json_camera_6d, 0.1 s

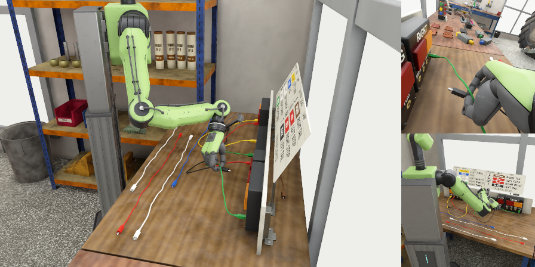R 68 132 1149, 23 95 19, -58 30 -76, 0, tips 18 39 106, 19 55 108, 7 45 63, -10 43 55. Base. Camera 697, 0 -90 -44
{"arm": {"position": [0.068, 0.132, 1.149], "rotation": [0.779, -0.065, -0.624, -0.582, 0.297, -0.757], "gripper": 0.000, "thumb": [0.018, 0.039, 0.106], "index": [0.019, 0.055, 0.108], "middle": [0.007, 0.045, 0.063], "ring": [-0.010, 0.043, 0.055]}, "base": [0.000, 0.000, 0.000]}

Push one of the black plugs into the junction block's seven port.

{"arm": {"position": [0.094, 0.127, 1.187], "rotation": [0.849, -0.075, -0.522, -0.452, 0.409, -0.793], "gripper": 0.000, "thumb": [0.019, 0.048, 0.102], "index": [0.020, 0.048, 0.103], "middle": [0.007, 0.044, 0.063], "ring": [-0.010, 0.042, 0.056]}, "base": [0.000, 0.000, 0.000]}
